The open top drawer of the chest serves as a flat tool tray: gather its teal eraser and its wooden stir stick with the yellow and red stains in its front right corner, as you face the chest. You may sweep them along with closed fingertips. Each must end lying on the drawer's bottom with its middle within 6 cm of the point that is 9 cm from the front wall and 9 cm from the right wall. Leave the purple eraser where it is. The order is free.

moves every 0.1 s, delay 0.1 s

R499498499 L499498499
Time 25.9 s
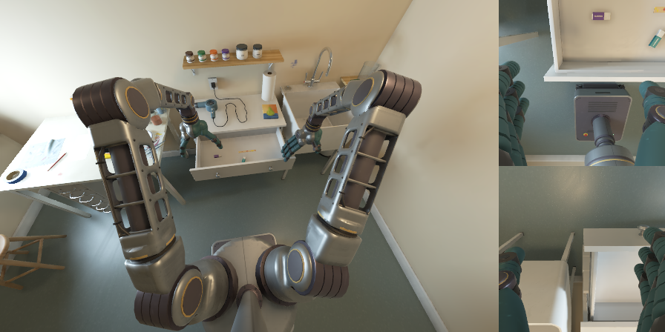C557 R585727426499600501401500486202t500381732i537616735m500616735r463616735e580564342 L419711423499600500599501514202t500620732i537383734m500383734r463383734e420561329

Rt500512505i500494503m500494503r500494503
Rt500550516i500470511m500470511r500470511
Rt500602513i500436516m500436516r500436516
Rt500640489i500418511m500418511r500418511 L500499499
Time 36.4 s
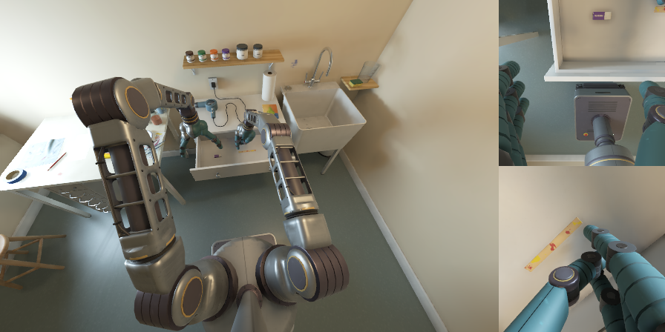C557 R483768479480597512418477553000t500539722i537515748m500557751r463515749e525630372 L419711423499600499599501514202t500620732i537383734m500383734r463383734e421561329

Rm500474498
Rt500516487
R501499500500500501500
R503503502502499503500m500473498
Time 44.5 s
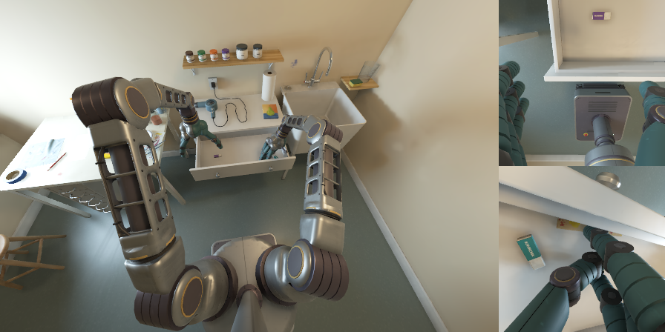C557 R533771448466592484418462457000t500540721i537515749m500556750r463514749e574627369 L419711423499600499599501514202t500620732i537383734m500383734r463383734e421561329

Rm500473499
R500499498t500512488m500471499
R501501498t500513488m500474500
R502502498m500473500
R501502499m500475499
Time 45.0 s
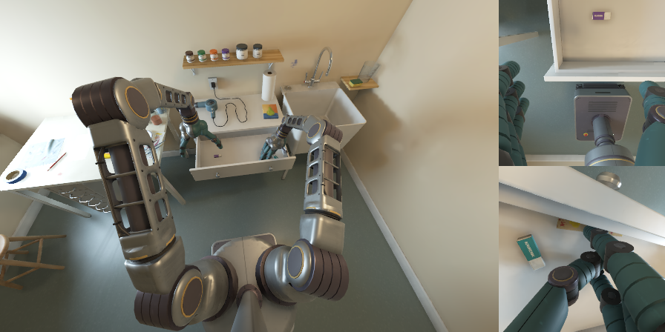C557 R533772448466592484418462457000t500538721i537515749m500556751r463514749e574627369 L419711423499600499599501514202t500620732i537383734m500383734r463383734e421561329

R500502499
R499502499t500515488
R499498499m500475498
hold
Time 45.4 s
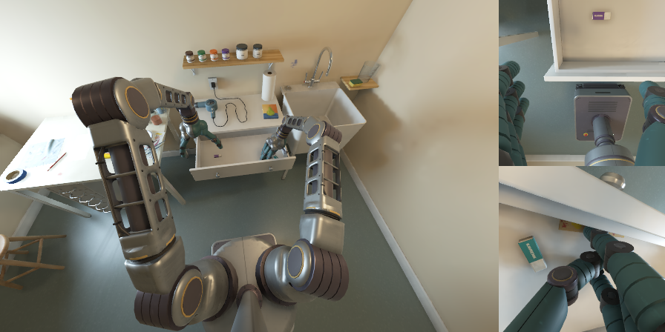C557 R534773448465592483418462457000t500537722i537515749m500556752r463514749e573629369 L419711423499600499599501514202t500620732i537383734m500383734r463383734e421561329

Rt500515489m500475498
Rm500475497
Rt500514489m500474498
Rm500473498
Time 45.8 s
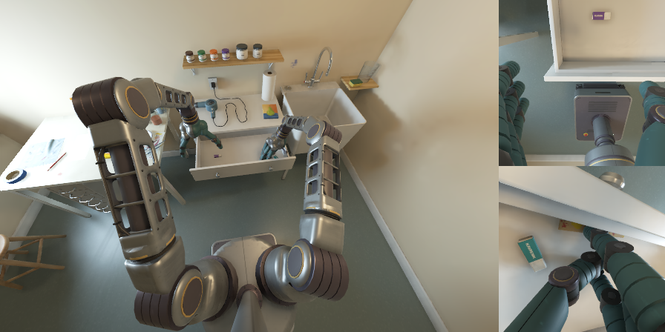C557 R533773448465592484418462457000t500539721i537515749m500556751r463514749e573628369 L419711423499600499599501514202t500620732i537383734m500383734r463383734e421561329

Rt500513489m500471498
R500499499t500513488m500474499
R500500499m500471499
R501500500i500500499m500473500
R503500501m500472499
R507499503501500499500t500514488i500499499m500474499
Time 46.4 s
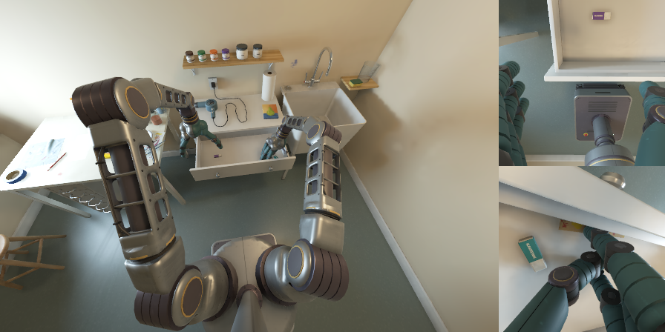C557 R534773448465592483418462457000t500538721i537516749m500557752r463514749e573629369 L419711423499600499599501514202t500620732i537383734m500383734r463383734e421561329

R511498505i500496499m500474498
R514498508502500498500t500514488i500496499
R516498511502500498500t500514489i500495499
R516498513502500497500t500514489m500475498
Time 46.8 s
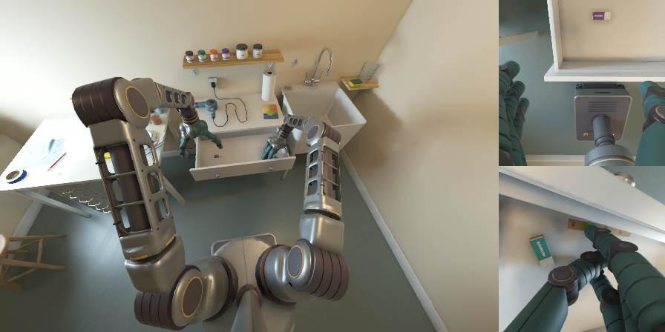C557 R538773450466593484418463457000t500538722i537517749m500556751r463514749e574631369 L419711423499600499599501514202t500620732i537383734m500383734r463383734e421561329

R515499514i500494499m500474497
R513499516502500498500i500494499m500474498
R512498516502500497500i500499500m500473498
R508497514t500513489i500501501m500474499
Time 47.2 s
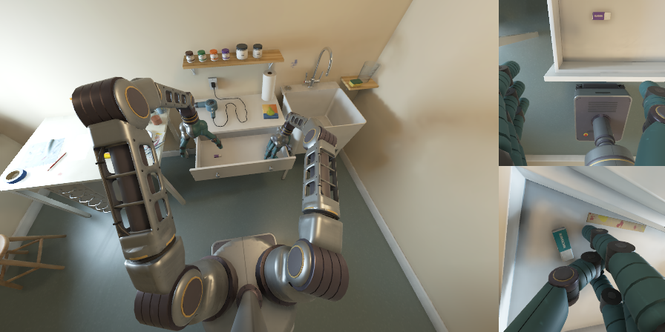C557 R544773456469594485417465457000t500539721i537512748m500555751r463514749e572637370 L419711423499600500599501514202t500620732i537383734m500383734r463383734e421561329

R504498510502500498500t500513488i500502501m500472499
R502499505m500474500
R501498501i500501500m500473499
Rt500514488m500475499
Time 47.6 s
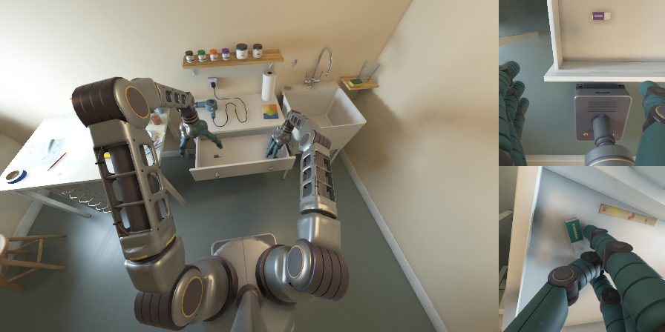C557 R547773461471595486416468456000t500538721i537515749m500556752r463514749e569643371 L419711423499600500599501514202t500620732i537383734m500383734r463383734e421561329

Rt500515488m500475498
Rt500515489
R499496494500496500500i500499499
R498495488499491501500m500475497
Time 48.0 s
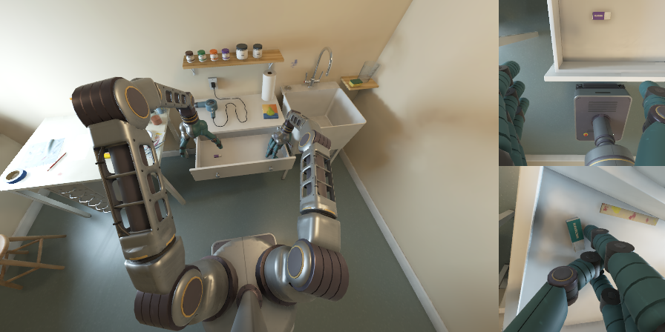C557 R547773461471595487416468456000t500538722i537516749m500556751r463514749e569642371 L419711423499600499599501514202t500620732i537383734m500383734r463383734e421561329

R498495481499487502500m500474498
R500497478499487502500t500513489m500473498
R502499479499489502500t500513489i500500501m500471498
R501500483499491501500t500513488m500474499
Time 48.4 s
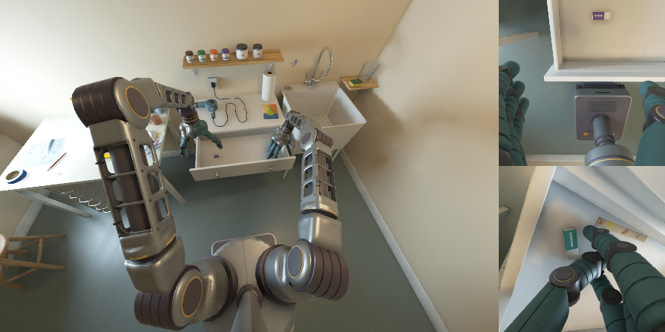C557 R547772455472594481425466444000t500540721i537514748m500556751r463514749e570639370 L419711423499600499599501514202t500620732i537383734m500383734r463383734e421561329

R499501488m500471499
R497501494499498500500m500473500
R495500496i500501500m500472499
R492500497t500514488i500502500m500474499
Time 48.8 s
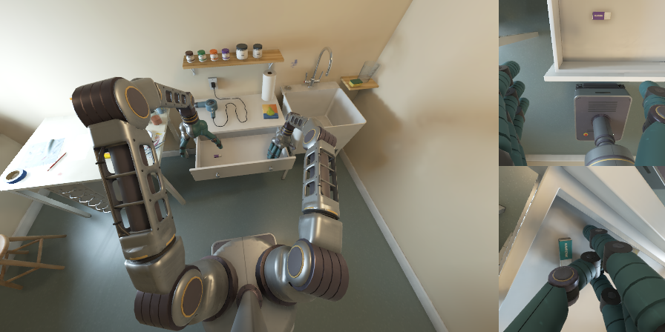C557 R547773450473594478430465438000t500538721i537514749m500557752r463514749e572637370 L419711423499600499599501514202t500620732i537383734m500383734r463383734e421561329

R489500498i500502500m500474498
R487500500t500514488i500502500
R485500502t500514489i500502500
R482500502t500514489m500475498
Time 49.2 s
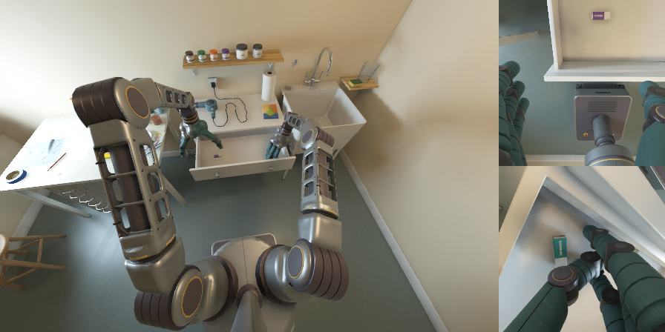C557 R544773450473594477430465438000t500538721i537514748m500556751r463514749e570638371 L419711423499600499599501514202t500620732i537383734m500383734r463383734e421561329

R480499502m500474497
R480499503m500474498r500501500
R482499503i500499500m500473498
R486499502t500513489m500474499
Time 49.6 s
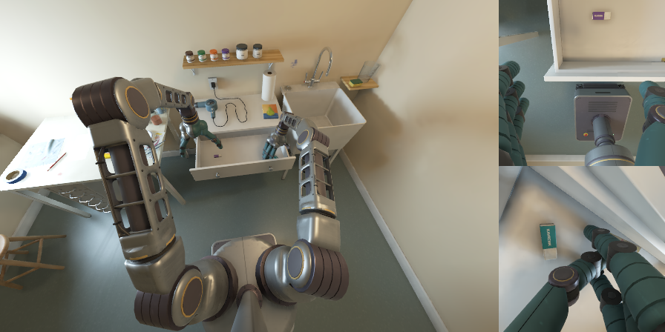C557 R537773452473593477430464438000t500539721i537516748m500555751r463514749e565639372 L419711423499600499599501514202t500620732i537383734m500383734r463383734e421561329

R491499500t500513488m500472499
Rm500474500
Rm500473499
Rt500514488i500501501m500475499
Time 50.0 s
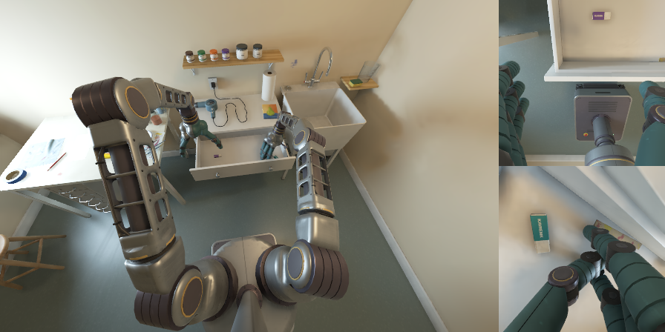C557 R533773453473594477430465438000t500538722i537514748m500557752r463515748e563640372 L419711423499600499599501514202t500620732i537383734m500383734r463383734e421561329

Rt500515488m500475498
R495495497499502502500t500515489
R489490496497504504500i500502500r500500501
R477489492495506507500i500500499m500475497
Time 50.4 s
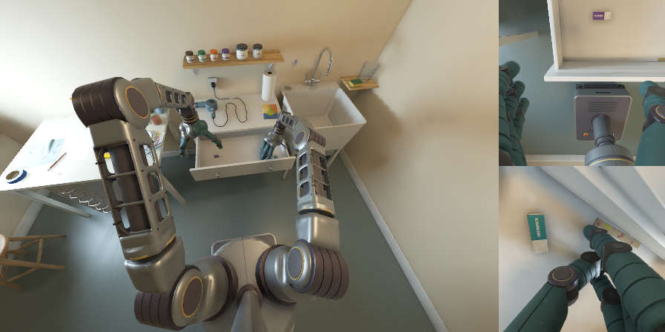C557 R532772452471593477430463439000t500538722i537515749m500556751r463515749e563641372 L419711423499600499599501514202t500620732i537383734m500383734r463383734e421561329

R466492488493508510500m500474498r500499500
R461499485493508511500t500513489m500473498r500500499
R465504486494507510500t500513489m500471498
R473506487495506508500t500513488m500474499r500501500
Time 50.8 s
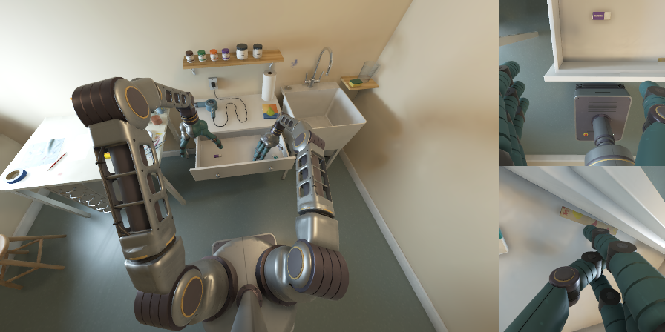C557 R518770448457586473430449451000t500540721i537515748m500556751r463514749e563644372 L419711423499600499599501514202t500620732i537383734m500383734r463383734e421561329

R483506490497504506500m500471499
R491503494498503504500m500473500r500499500
Rm500472499
R499498498500500501500t500514488m500474499
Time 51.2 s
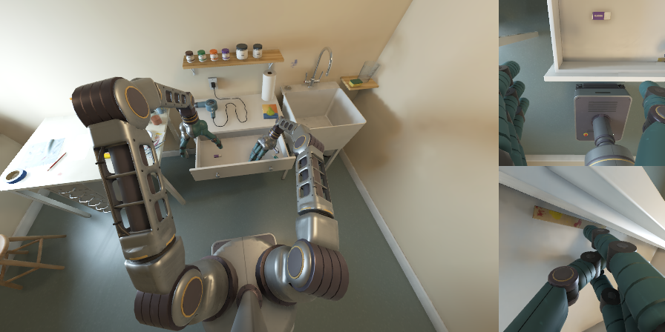C557 R511773445449581471431442457000t500538722i537515748m500557752r463515749e564648371 L419711423499600499599501514202t500620732i537383734m500383734r463383734e421561329

hold
Rt500514488m500474498
R501499497t500514489
R502500496501500500500
R502500496m500475497
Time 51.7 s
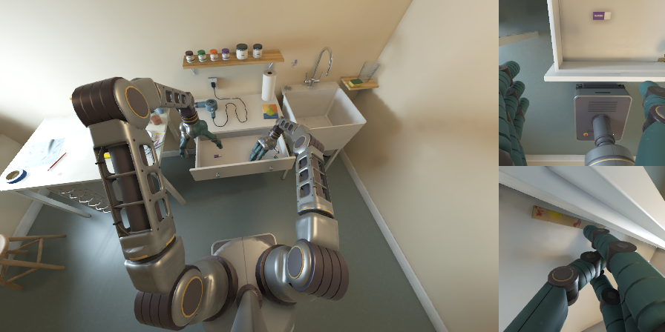C557 R511773445449581471431442457000t500538722i537515748m500556751r463515749e564649371 L419711423499600499599501514202t500620732i537383734m500383734r463383734e421561329

R501500497t500514489m500474498
R500501498m500473498
R500501498t500513489m500472498
R500501498t500513488i500498500m500474499
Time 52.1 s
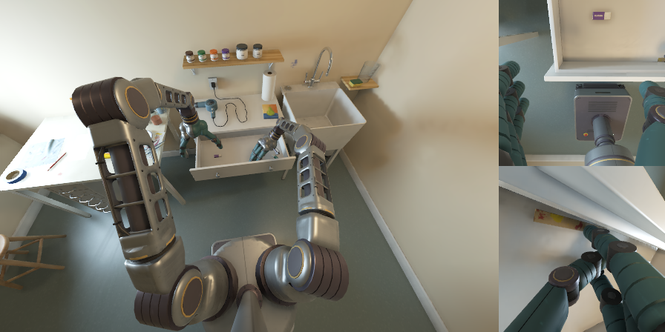C557 R512774444449581472431442456000t500539721i537515748m500556751r463515749e565648371 L419711423499600499599501514202t500620732i537383734m500383734r463383734e421561329

R500498498m500472499
Rt500513488m500474500
Ri500498500m500473499
Rt500514488i500499500m500475499
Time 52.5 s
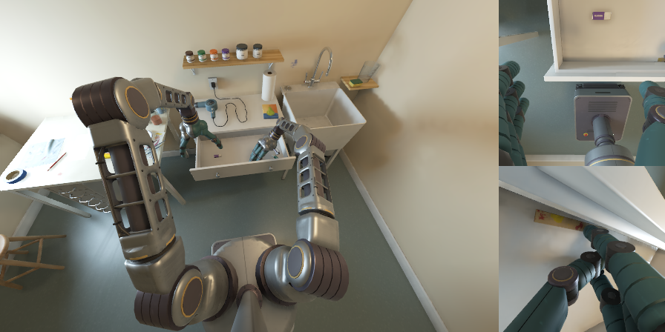C557 R512774444449581472431442456000t500538721i537515749m500556752r463515749e565648371 L419711423499600499599501514202t500620732i537383734m500383734r463383734e421561329

hold
Rt500515488m500475498
Rt500515489
hold
R501499499m500474497
R503499501500501500500m500473498
R506499504500502500500t500513489
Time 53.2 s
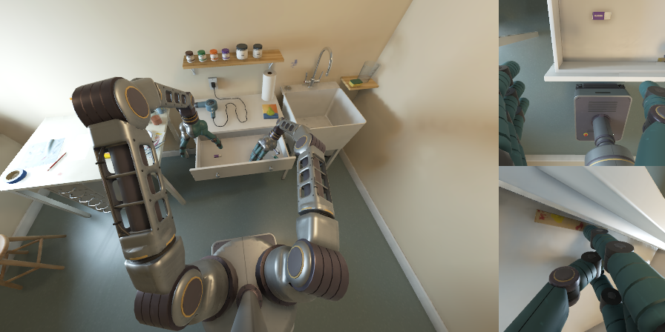C557 R512774445449581472431442456000t500540721i537515749m500556751r463515749e565648371 L419711423499600499599501514202t500620732i537383734m500383734r463383734e421561329

R510499507501503500500m500471498
R513498510501504500500t500513488m500473499
R513498510501505500500m500471499
R510498508501505500500i500497499m500473500
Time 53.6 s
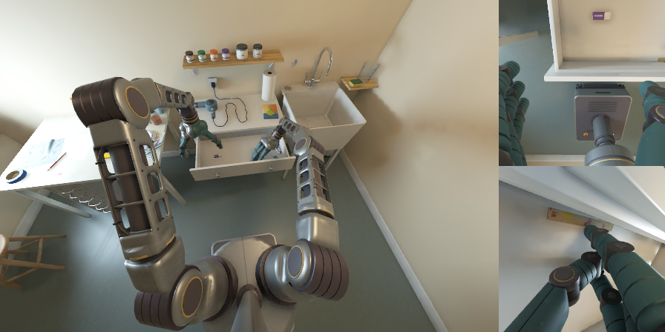C557 R517774448448581474429442460000t500539721i537515749m500557751r463515749e566652371 L419711423499600500599501514202t500620732i537383734m500383734r463383734e421561329

R505498504i500499500m500473499
Rt500514488m500474499
R499498499500501500500m500474498
Rt500514488
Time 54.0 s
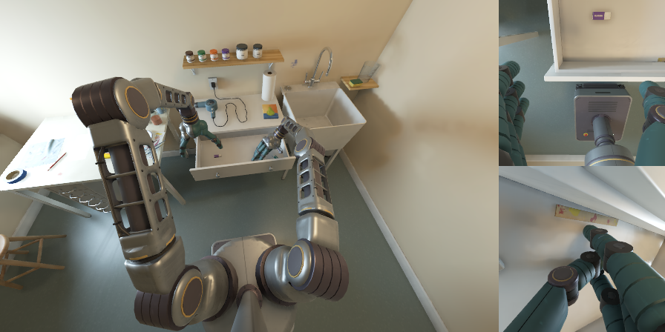C557 R519774450447581476428442462000t500538722i537514749m500557752r463515749e566653370 L419711423499600499599501514202t500620732i537383734m500383734r463383734e421561329

R500498498t500514489
R499498498t500514489i500501500m500475498
R494495497501499500500m500474497
R487492496501498499500m500474498
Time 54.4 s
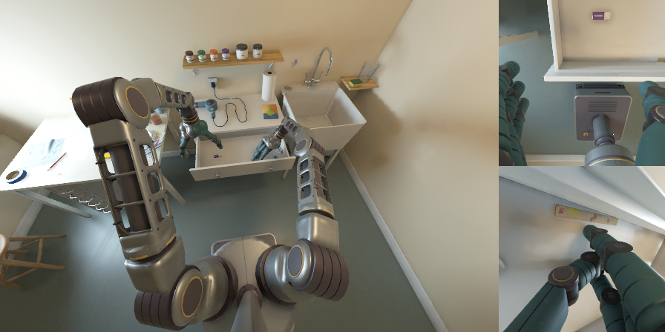C557 R519774450446581476428441463000t500539721i537515749m500556751r463515749e567653370 L419711423499600499599501514202t500620732i537383734m500383734r463383734e421561329

R474489492501497498500m500473498
R462490487501496497500t500513489m500474499
R455493484502496497500t500513488m500472499
R456497483502495497500m500474500
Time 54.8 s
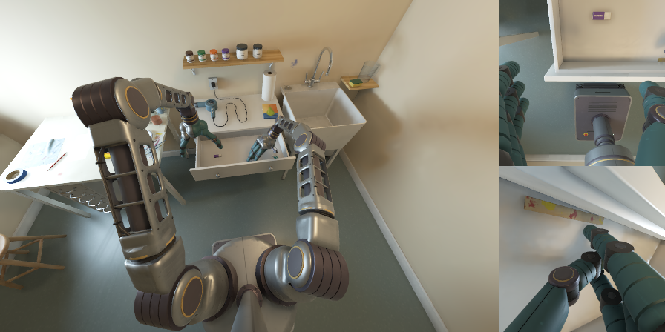C557 R506772447450583475428444459000t500539721i537515749m500556751r463515749e564645371 L419711423499600499599501514202t500620732i537383734m500383734r463383734e421561329

R466500485502496497500m500473499
R477503489t500514488m500475499
R490504493t500515488i500499500m500474498
R496504496t500515489
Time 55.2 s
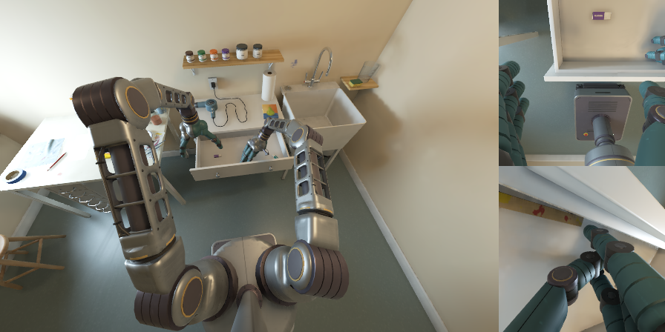C557 R494773442454585475428448454000t500538722i537515749m500556752r463515749e559637373 L419711423499600499599501514202t500620732i537383734m500383734r463383734e421561329

R500502498 L500498499
Ri500500499m500475497
Rt500514490i500501500m500474497
R500499499t500513489i500500499m500472497
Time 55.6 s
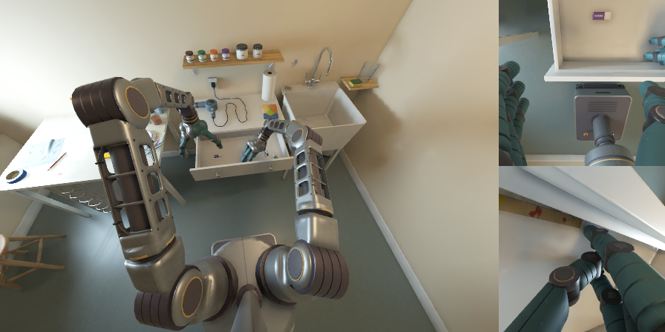C557 R493774442453585475428447454000t500540721i537515749m500556751r463515749e559638373 L419711423499600499599501514202t500620732i537383734m500383734r463383734e421561329

Ri500499500m500470498
R501499498i500499500m500473499
R502499497t500512489i500498500m500470499
R505499497t500512488m500473500
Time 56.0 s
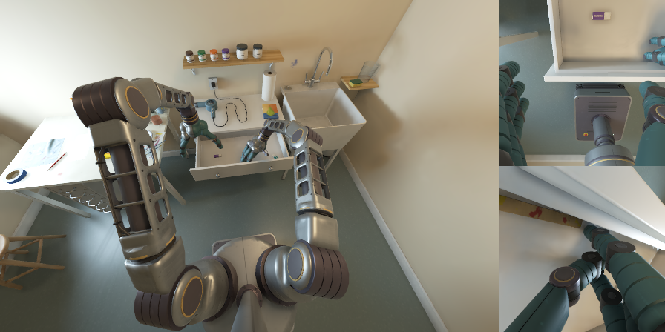C557 R494774442453585475428447455000t500540721i537516749m500557751r463515749e559639373 L419711423499600499599501514202t500620732i537383734m500383734r463383734e421561329

R507499499m500472499
R511500501m500474499
R513500503t500515488m500475499
R516499504i500496499m500475498
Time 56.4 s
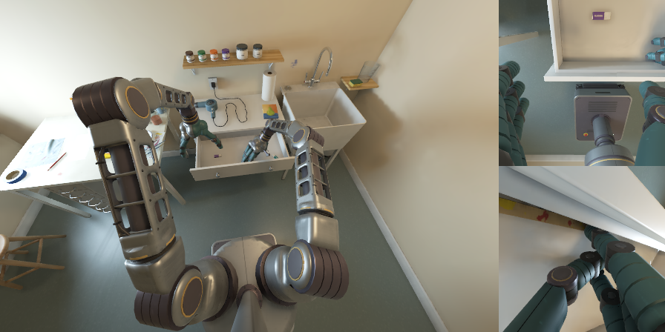C557 R497774442453585475428447455000t500538721i537517749m500556752r463515749e561638372 L419711423499600499599501514202t500620732i537383734m500383734r463383734e421561329

R517499505i500495499
R517500505t500516488i500495499
R515499504t500514489i500495499m500474498
R511499503t500514490i500494498m500473497
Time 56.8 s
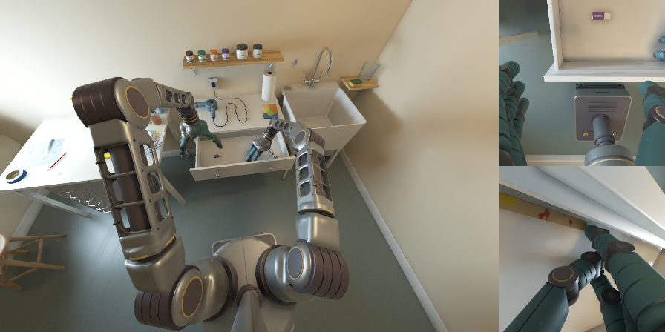C557 R503774444453584474429446455000t500539721i537518749m500556751r463515749e562641372 L419711423499600500599501514202t500620732i537383734m500383734r463383734e421561329

R508499502t500513489i500493498m500473498
Rm500473498
Rt500513489i500494499m500474499
Rt500513488m500472499
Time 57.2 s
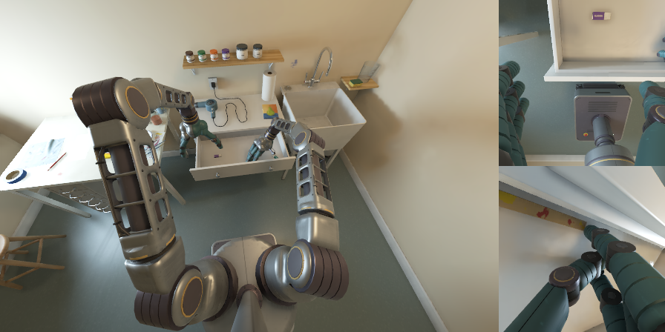C557 R506774445453584475429446455000t500540721i537516749m500557751r463515749e563643372 L419711423499600499599501514202t500620732i537383734m500383734r463383734e421561329

Ri500493498m500474500
Rm500472499
R503500500t500514488m500474499
R506499501t500514489m500474498
R511499503501500498500
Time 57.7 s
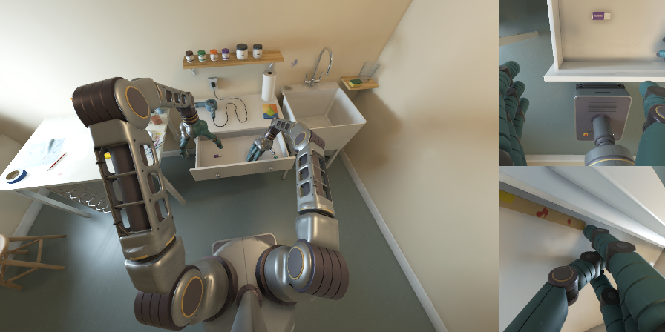C557 R506774445453584474429447455000t500538722i537515749m500557752r463515749e563643372 L419711423499600499599501514202t500620732i537383734m500383734r463383734e421561329

R515499504
R517499506502499498500i500494499m500475497
R519499506m500474498
R520499506502500498500m500473498
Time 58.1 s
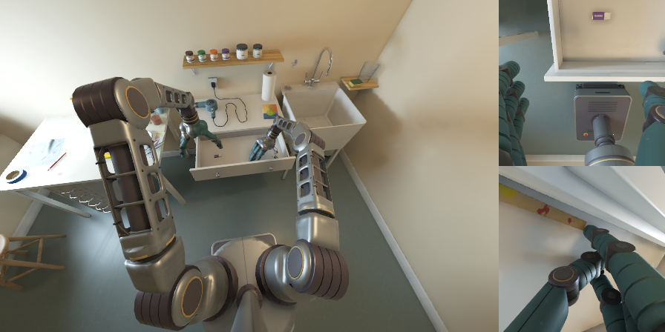C557 R512774448455586475428448454000t500539721i537515749m500555751r463515749e563644372 L419711423499600499599501514202t500620732i537383734m500383734r463383734e421561329

R520499506t500513489m500472498
R518499506502500498500t500513488m500474499
R514499504502500498500m500472499
R509499502t500513488m500474500
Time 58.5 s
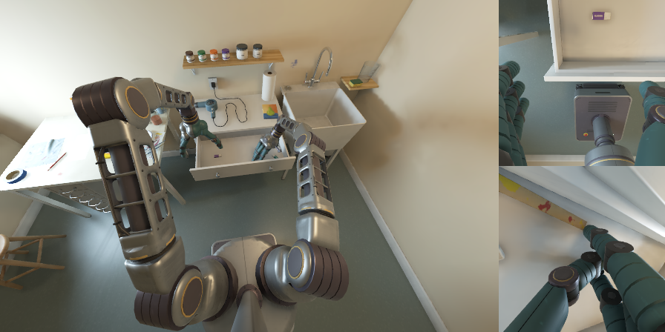C557 R519774450456587476427450454000t500539721i537515749m500556751r463515749e565646371 L419711423499600499599501514202t500620732i537383734m500383734r463383734e421561329

Rm500473499
Rm500475499
Rt500515488
Rm500475498
R500499498t500515489
R498498496t500516488
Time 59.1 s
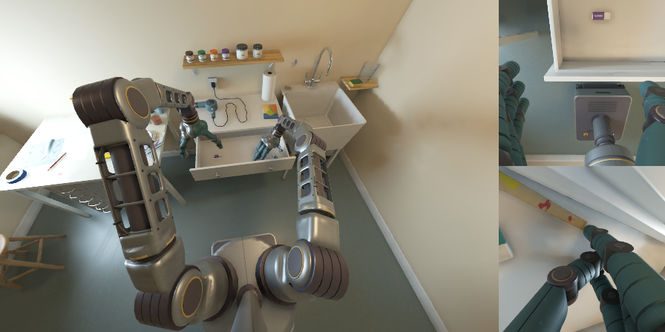C557 R521774451457587477426451454000t500538722i537515749m500556752r463515749e565646371 L419711423499600499599501514202t500620732i537383734m500383734r463383734e421561329

R497498493t500514489i500494498m500474497
R499498488t500513490m500473497
R503499487t500513490m500472498
R508500488t500513489i500499500m500471498
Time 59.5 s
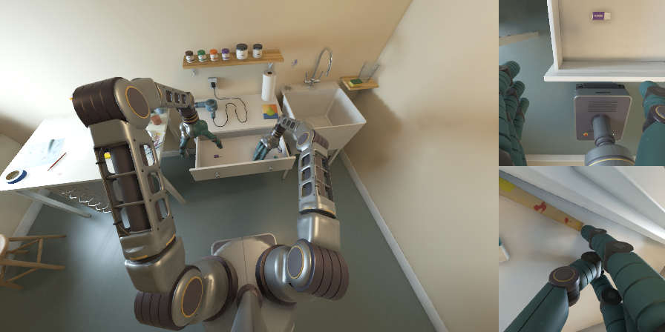C557 R520773449457587477426451454000t500540721i537510747m500556751r463515749e567641371 L419711423499600499599501514202t500620732i537383734m500383734r463383734e421561329

R513501493i500500499m500474499
R518501497i500501500m500471499
R521500501500500499500t500512488m500473500
R521499504501501498500i500498500m500472499
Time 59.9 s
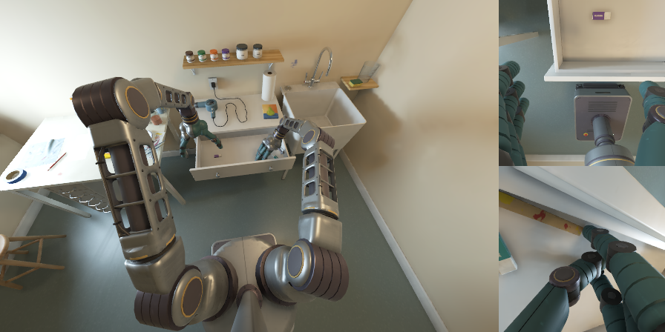C557 R524774446457587477426451453000t500540721i537514748m500557751r463515749e572639370 L419711423499600499599501514202t500620732i537383734m500383734r463383734e421561329

R519498508501502498500i500495499m500474499
R516498513502504497500t500515488i500495499
R513498518503505496500m500475498
R509497522503506495500
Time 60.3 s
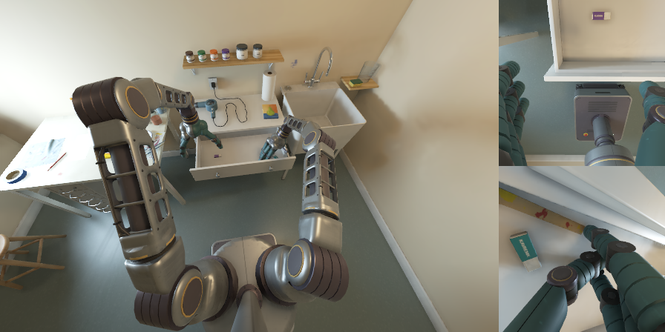C557 R532774450458588479423453456000t500538722i537515749m500556752r463515749e573641370 L419711423499600500599501514202t500620732i537383734m500383734r463383734e421561329

R507497524503507495500
R506497525503507495500t500514489m500474498 L499499499
R505497522503506495500t500514490m500473497
R505498518503505496500t500514489i500497500
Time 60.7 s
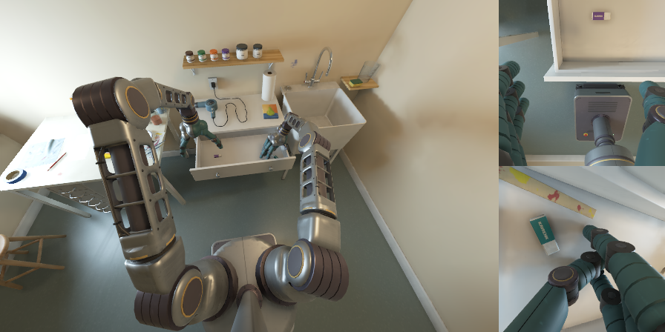C557 R536773460462591485417459462000t500539721i537514748m500556751r463515749e568645371 L419711423499600500599501514202t500620732i537383734m500383734r463383734e421561329

R504498511503503497500m500473498
Ri500498500m500474499
Rt500512489i500499500m500471499
Rt500512488i500501500m500473500
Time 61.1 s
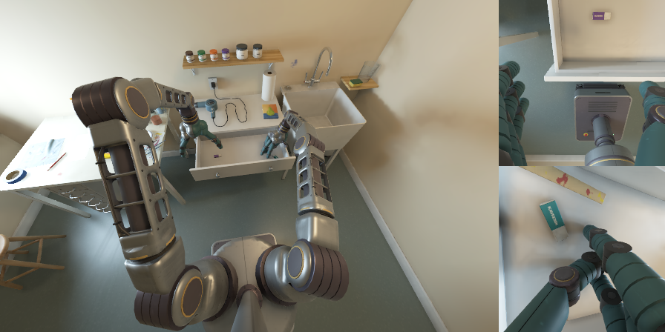C557 R538773465464593489414463465000t500540721i537514749m500556751r463515749e565649371 L419711423499600499599501514202t500620732i537383734m500383734r463383734e421561329

Rt500513488m500472500
R499496496501499500500m500474499
R497490492500497500500i500499499m500474498
R496487484500493501500t500515488i500498499m500475498
